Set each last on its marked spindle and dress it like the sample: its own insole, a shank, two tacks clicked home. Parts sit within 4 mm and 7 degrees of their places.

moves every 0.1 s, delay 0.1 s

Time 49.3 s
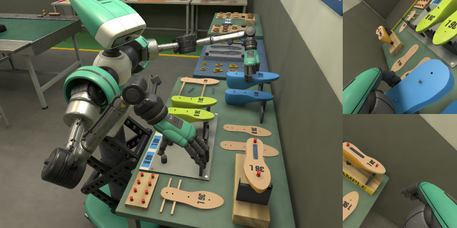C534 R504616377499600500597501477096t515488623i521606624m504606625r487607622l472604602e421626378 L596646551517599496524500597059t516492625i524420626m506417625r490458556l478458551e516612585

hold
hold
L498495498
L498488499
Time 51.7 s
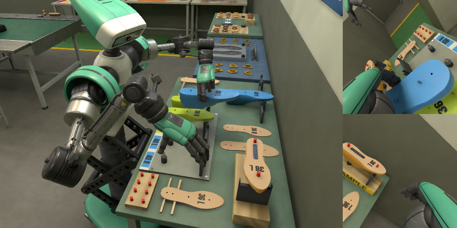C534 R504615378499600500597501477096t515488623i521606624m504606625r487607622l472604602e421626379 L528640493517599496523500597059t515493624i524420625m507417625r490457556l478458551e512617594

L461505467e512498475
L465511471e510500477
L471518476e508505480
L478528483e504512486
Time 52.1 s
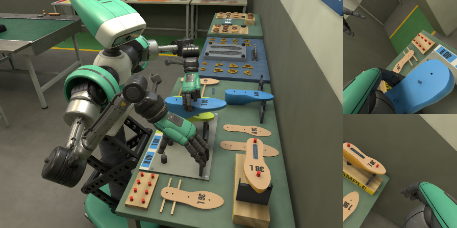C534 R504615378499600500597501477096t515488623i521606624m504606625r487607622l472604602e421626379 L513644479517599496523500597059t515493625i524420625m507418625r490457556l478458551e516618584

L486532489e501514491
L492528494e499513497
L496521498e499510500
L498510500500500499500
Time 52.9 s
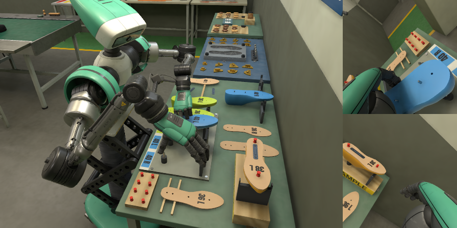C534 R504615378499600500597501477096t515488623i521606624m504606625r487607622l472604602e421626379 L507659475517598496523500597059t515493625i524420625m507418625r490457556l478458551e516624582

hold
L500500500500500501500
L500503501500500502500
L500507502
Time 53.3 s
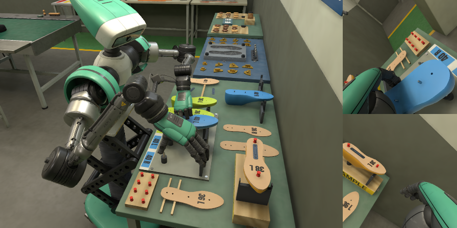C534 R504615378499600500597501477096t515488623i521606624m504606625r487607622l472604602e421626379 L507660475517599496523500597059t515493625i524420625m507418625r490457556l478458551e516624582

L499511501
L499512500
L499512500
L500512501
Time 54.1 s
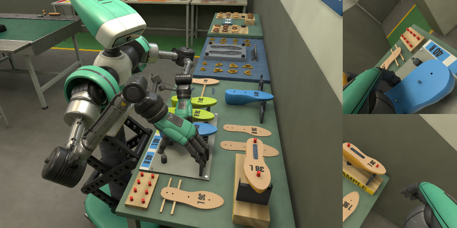C534 R504615378499600500597501477096t515488623i521606624m504606625r487607622l472604602e421626379 L507670475515599496523500597059t515493625i524420625m507418625r490457556l478458551e514629583

hold
L500500500t501476497i499511498m499510498
L500499500t500492500i500504500m500504500
Lt500501500i500499500m500499500
L500497500t500501500i500499500m500499500
L500489500t500501500i500498500m500498500
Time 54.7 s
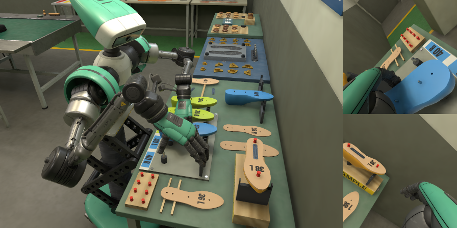C534 R503615378499600500597501477096t515488623i521606624m504606625r487607622l472604602e421626379 L507670475515599496523500597063t516495624i524419625m507417626r490457556l478458551e514629583

L500478500
L501466501t500503500i500495500m500495500r500500501
L503459504t500506500i500490500m500492500r500501502l500501501e504479500
L510461510t499503500r500502506l500502505
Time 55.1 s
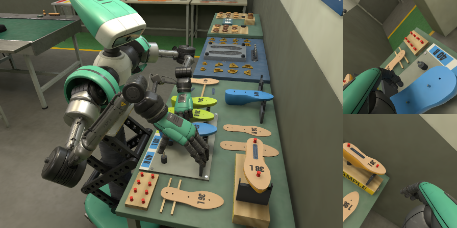C534 R503615378499600500597501477096t515488623i521606624m504606625r487607622l472604602e421626379 L508657476516599496523500597072t516499625i524413625m507411626r490458556l478459551e516623583

L518470518r500501504l500501504
L527484527500500499500r500501506l501501506
L534495533t500499500r500501505
L538502537500500499500l501501504
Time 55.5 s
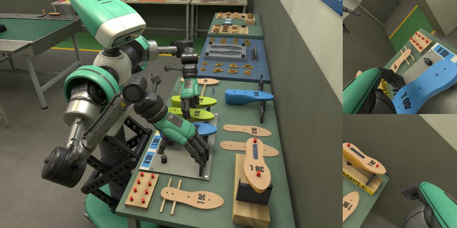C534 R503615378499600500597501477096t515488623i521606624m504606625r487607622l472604602e421626379 L516649484517599496523500597077t515500624i524408625m507408626r490459562l478460557e514620589

L539504539500500499500r500500502l500500502
L539504539500500498500r500500501
L539504539500500498500r500500501
L540504539500500498500e485496519
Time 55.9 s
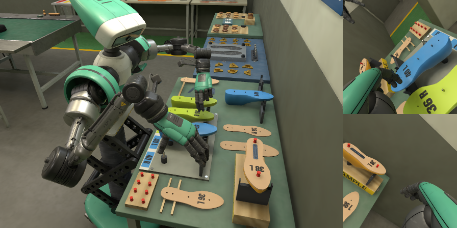C534 R503615378499600500597501477096t515488623i521606624m504606625r487607622l472604602e421626379 L533651500519598495523500597077t515499624i524408625m507408626r490460566l478461559e506620602

L540504539500500498500e487496516
L540503538e490497512
L539504538500500499500
L539504538500500498500
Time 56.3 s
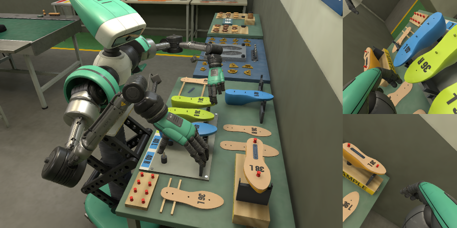C534 R503615378499600500597501477096t515488623i521606624m504606625r487607622l472604602e421626379 L549652517521598495523500597077t515499624i524408625m507408626r490460566l478461559e501619608

L539504539500500498500
L539504539500500498500
L540504539500500498500
L539505538500500498500
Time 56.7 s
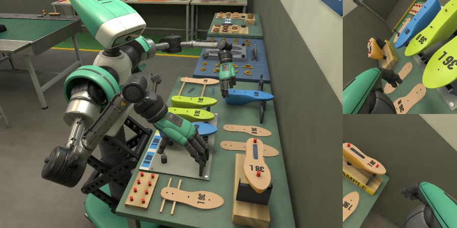C534 R503615378499600500597501477096t515488623i521606624m504606625r487607622l472604602e421626379 L566654533523597494523501597077t515499624i524408625m507408626r490460566l478461559e499620610

L539504538500500498500
L539503538500500498500e510497489
L540504538500500498500
L540504538500500497500
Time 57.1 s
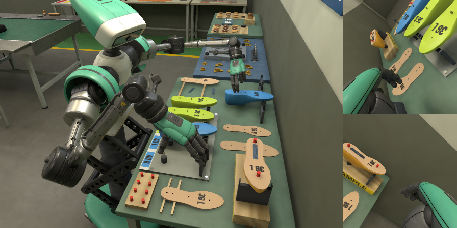C534 R504615378499600500597501477096t515488623i521606624m504606625r487607622l472604602e421626379 L583656550525596493523501597077t515499624i524408625m507408626r490460566l478461559e502620606

L538506537
L532513531501500498500
L524521524
L514525514
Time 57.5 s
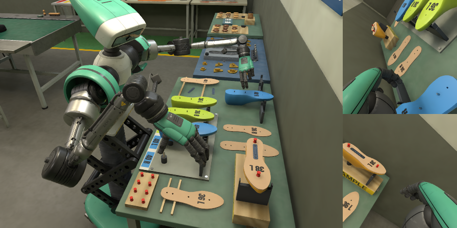C534 R504615378499600500597501477096t515488623i521606624m504606625r487607622l472604602e421626379 L597661564528596493524501597077t515499624i524408625m507408626r490460566l478461559e510619596

L507521506501499499500
L502513502
hold
hold
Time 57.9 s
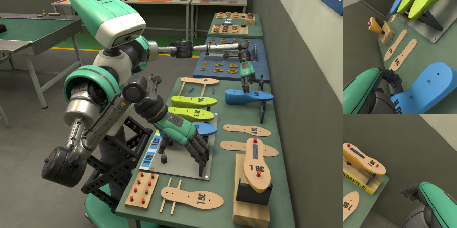C534 R504615378499600500597501477096t515488623i521606624m504606625r487607622l472604602e421626379 L600668567528596494523500597077t515499624i524408625m507408626r490460566l478461559e513621591

hold
L500508499
L500517498
L500521498
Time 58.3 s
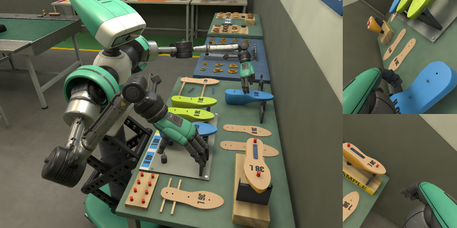C534 R503615378499600500597501477096t515488623i521606624m504606625r487607622l472604602e421626379 L600671566528596494523499597077t515499624i524408625m507408626r490460566l478461559e513622590

L500520500
L499520500
L499517500
L500510500
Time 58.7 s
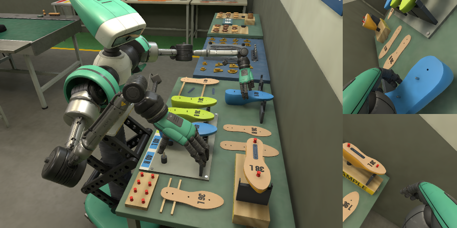C534 R503615378499600500597501477096t515488623i521606624m504606625r487607622l472604602e421626379 L599680566528596494523499597077t515499624i524408625m507408626r490460566l478461559e513625588

hold
hold
Lt500497500i500503500m500502500
Lt500495500i500505500m500505500
Li500505500
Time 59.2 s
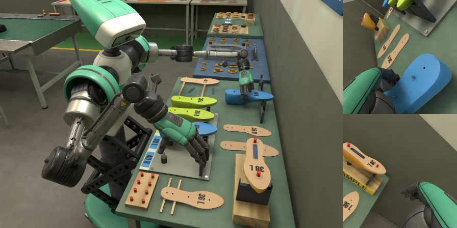C534 R503615378499600500597501477096t515488623i521606624m504606625r487607622l472604602e421626379 L600681566528596494523499597076t515499624i524408625m507408626r490460566l478461559e513625588

Lt500495500i500505500m500505500
Lt500496500i500505500m500499500
Lt500496500i500505500
Lt500496500i500501500
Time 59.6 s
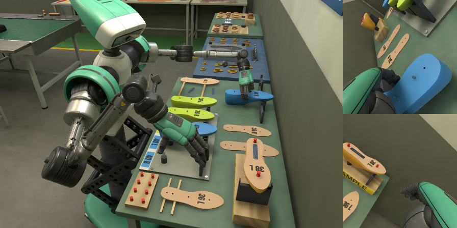C534 R503615378499600500597501477096t515488623i521606624m504606625r487607622l472604602e421626379 L600680566528596494523499597065t515492624i524415625m507410626r490460566l478461559e513625588

Lt500501500
Lt500491500i499506500m500506499r500500499l501500499
Lt501480498i499512499m500511498r500500497l501500497
Lt502470496i499516499m499515498
Lt502471495r500500497
L500498500t502470494i499517498m499515498r500500497l501500498
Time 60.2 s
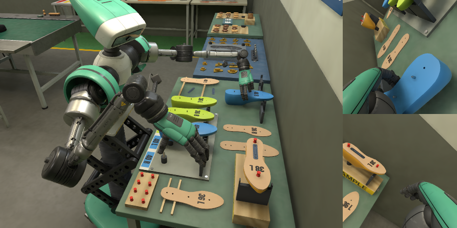C534 R504615378499600500597501477096t515488623i521606624m504606625r487607622l472604602e421626379 L600681566528596494523499597060t515489625i524416625m506412625r490460563l479461557e513625588

L500489500l501499498
L500478500r500500497l500499498
L500460500t501471495r500500497l500500498e497484511
L498447499e498480511
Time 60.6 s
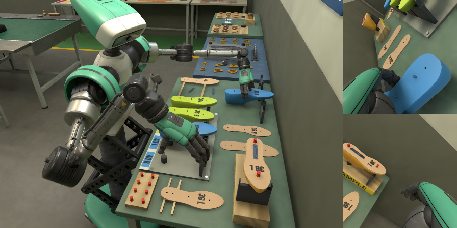C534 R504615378499600500597501477096t515488623i521606624m504606625r487607622l472604602e421626379 L600677566528596494523499597060t516489625i524416625m506412625r490460561l479460555e513624589

L497442497t500471494r500499497l500499498e497479509
L495445495e498481507
L491452491e495485510
L486459485r500499499l500499499e493490513
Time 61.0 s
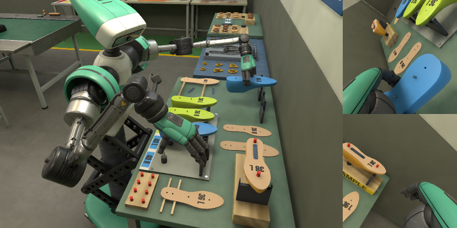C534 R504615378499600500597501477096t515488623i521606624m504606625r487607622l472604602e421626379 L599656565529596494523499597060t516489625i524417625m506413625r490459557l479459552e512616593

L480468477e489495517
L474475470
L468485463m500514498r499499499
L464492459
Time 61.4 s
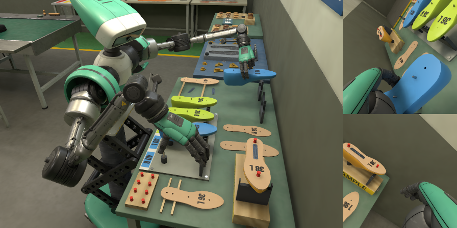C534 R504615378499600500597501477096t515488623i521606624m504606625r487607622l472604602e421626379 L590642554529596494523499597060t516489624i524417625m506413625r490458556l478458551e507614602

L462496457
L462496457499500500500
L462496457e493500508
L463496457e497498504
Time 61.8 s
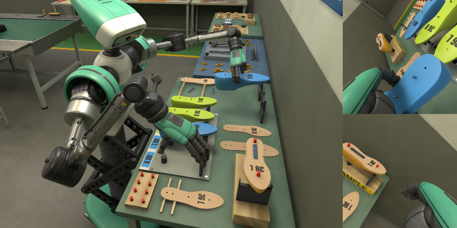C534 R504615378499600500597501477096t515488623i521606624m504606625r487607622l472604602e421626379 L575641537529596494522499597060t515489624i524417625m507413625r490458556l478458551e503616607

L463497456e500499500
L463497456e502500498
L463496457
L462496457
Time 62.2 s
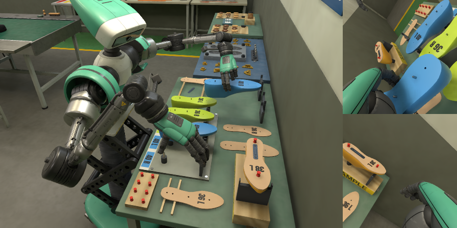C534 R504615378499600500597501477096t515488623i521606624m504606625r487607622l472604602e421626379 L560640518529596494522499597060t515489624i524417625m507413625r490458556l478458551e504616605

L462496457
L462497457
L463497457
L463496457e515495477
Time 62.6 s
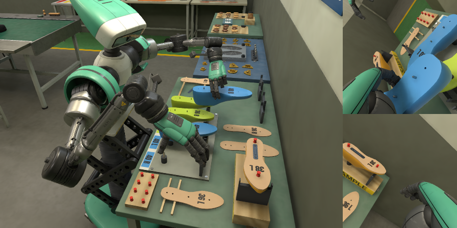C534 R504615378499600500597501477096t515488623i521606624m504606625r487607622l472604602e421626379 L544640500529596494523499597060t515489624i524417625m507413625r490458556l478458551e509616599

L463496458e515494474
L463496458e516495470
L463497457e516495466
L463497457
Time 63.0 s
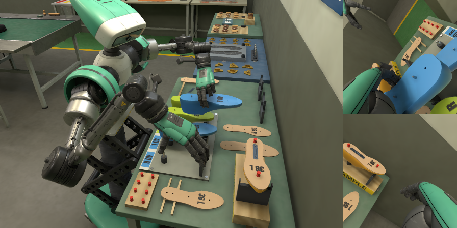C534 R504615378499600500597501477096t515488623i521606624m504606625r487607622l472604602e421626379 L531639484529596494523500597060t515489624i524417625m507413625r490458556l478458551e514614590

L463495457
L462497458
L464499460
L467503462
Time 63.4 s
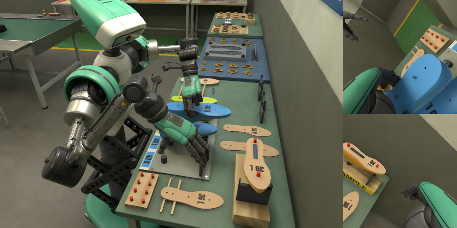C534 R504615378499600500597501477096t515488623i521606624m504606625r487607622l472604602e421626379 L514639463528596494523500597060t515489624i524417625m507413625r490458556l478458551e521612568

L472512468
L477521474e500504472
L484532483e499510483
L490536490
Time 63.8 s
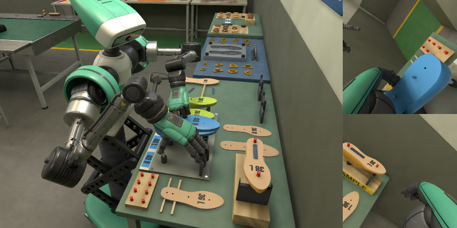C534 R504615377499600500597501477096t515488623i521606624m504606625r487607622l472604602e421626379 L504645451528596494523499597060t515489624i524417625m507413625r490458556l478458551e522613557

L495533497
L498524500
L500512501
hold
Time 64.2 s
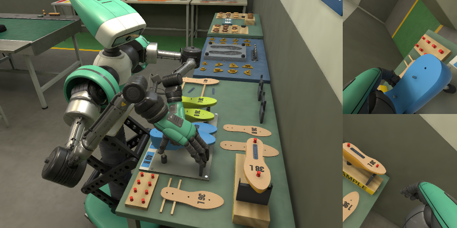C534 R504615378499600500597501477096t515488623i521606624m504606625r487607622l472604602e421626379 L501659448528596494523500597060t515489624i524417625m507413625r490458556l478458551e521619555

hold
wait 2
L499497501500499500500
hold
L499497501
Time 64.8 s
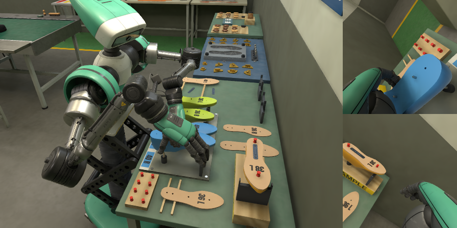C534 R504615378499600500597501477096t515488623i521606624m504606625r487607622l472604602e421626379 L502660448528596494522500598060t515489624i524417625m507413625r490458556l478458551e521619555

hold
hold
L499500500500502501500
L498504500500503502500
L498508500
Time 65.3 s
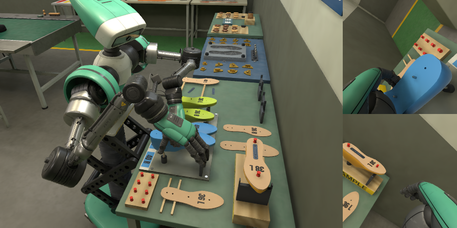C534 R504615378499600500597501477096t515488623i521606624m504606625r487607622l472604602e421626379 L501660448528596494523500597060t515489624i524417625m507413625r490458556l478458551e521620555

L499511500
L500512500
L500513500
L499512501
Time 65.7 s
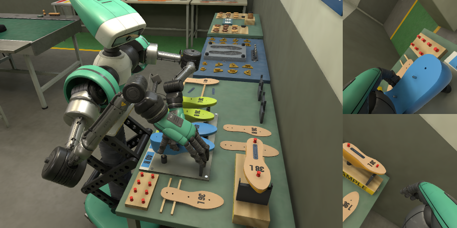C534 R504615378499600500597501477096t515488623i521606624m504606625r487607622l472604602e421626379 L501666448526596493525500597060t515489624i524417625m507413625r490458556l478458551e520623555

L499511501
L499506501
hold
hold
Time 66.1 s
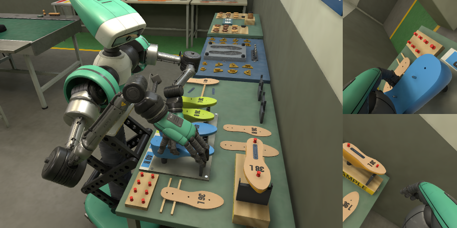C534 R504615378499600500597501477096t515488623i521606624m504606625r487607622l472604602e421626379 L501670448526596493525500597060t515489624i524417625m507413625r490458556l478458551e520625556

L500499500t501485498i499508499m500507499
Lt501500500i500501500m500501500
L500498500t500501500i500499500m500499500
L500497500t500501500i500498500m500498500
L500489501t499501500i500498500m500498500
L500479501t499499500i499500500m499504500r500502507l501502505e503486498
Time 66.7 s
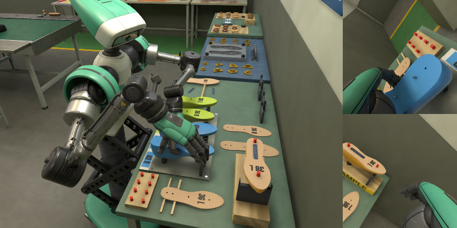C534 R503615378499600500597501477096t515488623i521606624m504606625r487607622l472604602e421626379 L501670448526596493525500597064t516492624i525415625m507411625r490458556l478458551e520625556

L501467501501500500500t499497500m499501500r500502510l501503508
L503460502t500490500i499505500m499504500r500501507l501502506
L510462507500500501500t500499500i500501500l500500502
L518471513500500502500t500502500i500499500r500500502l500500501
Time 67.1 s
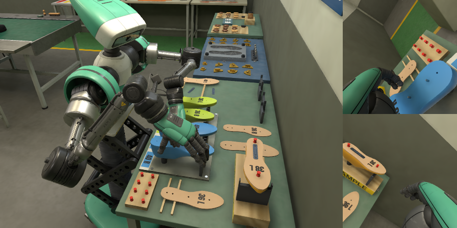C534 R503615378499600500597501477096t515488623i521606624m504606625r487607622l472604602e421626379 L502655449526596493525500597057t515487624i524417625m506413625r490460564l479461558e521617556

L529485521501500503500i500498500
L538496527501500504500
L543504530501500504500
L544506531501500504500
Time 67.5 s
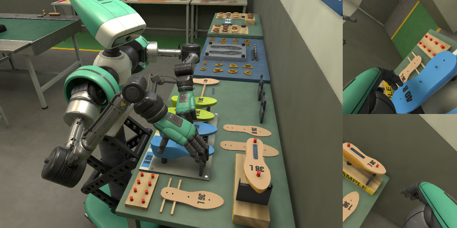C534 R503615378499600500597501477096t515488623i521606624m504606625r487607622l472604602e421626379 L515650458522597494525500597061t515491624i524415625m506415625r490460566l478461559e521617568

L545507531501499504500
L545507531501499504500e494503524
L544507532501500504500e494502520
L545507532501500504500e495503516
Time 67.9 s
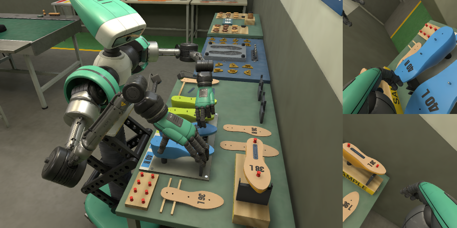C534 R503615378499600500597501477096t515488623i521606624m504606625r487607622l472604602e421626379 L534653472516599495524501597061t515491624i524415625m506415625r490460566l478461559e518619579

L545507531501500504500e496504511
L545507531501499504500
L545507531501499504500
L544507531501500504500
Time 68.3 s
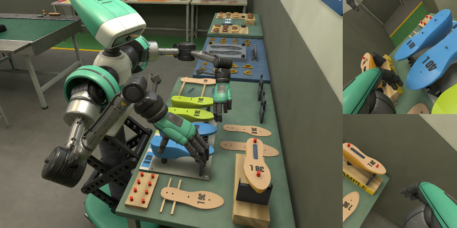C534 R504615378499600500597501477096t515488623i521606624m504606625r487607622l472604602e421626379 L552656485510599496523501597061t515491624i524415625m506415625r490460566l478461559e516621582

L544507531501500504500
L544507531501500504500
L542510529501500503500
L539514526501499503500
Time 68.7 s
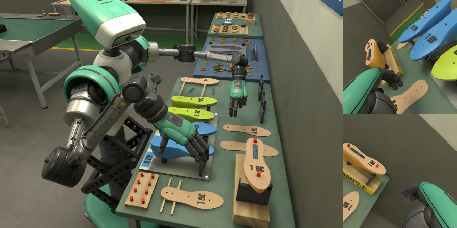C534 R503615378499600500597501477096t515488623i521606624m504606625r487607622l472604602e421626379 L568659497505600497523502597061t515491624i524415625m506415625r490460566l478461559e517622580

L532521522501499502500
L525528518501500502500
L517536512e502506483
L510539507
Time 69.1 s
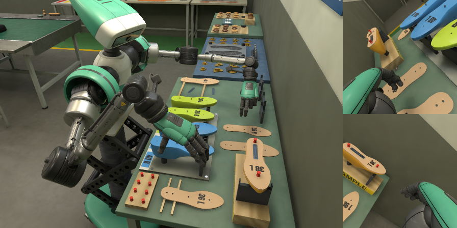C534 R504615378499600500597501477096t515488623i521606624m504606625r487607622l472604602e421626379 L582668507500600497523503597061t515491624i524415625m506415625r490460566l478461559e519623572

L505534504
L502525502
L500512500
L499504500
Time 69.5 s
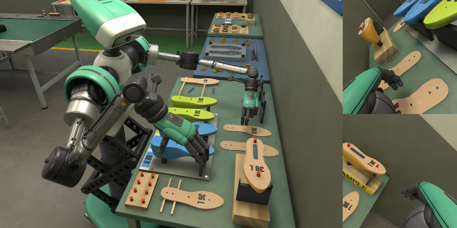C534 R504615378499600500597501477096t515488623i521606624m504606625r487607622l472604602e421626379 L585682509500600498523502597061t515491624i524415625m506415625r490460566l478461559e519627567

hold
hold
L500508499
L501517499
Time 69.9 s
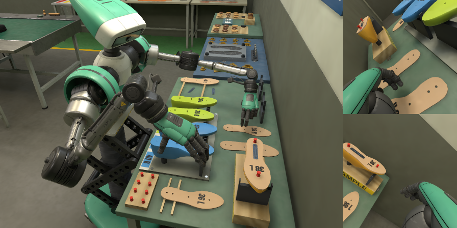C534 R503615378499600500597501477096t515488623i521606624m504606625r487607622l472604602e421626379 L585683509500600498523502597061t515491624i524415625m506415625r490460566l478461559e519628567

L501521499501499501500
L501519500
L500517500500500500500
L500513500
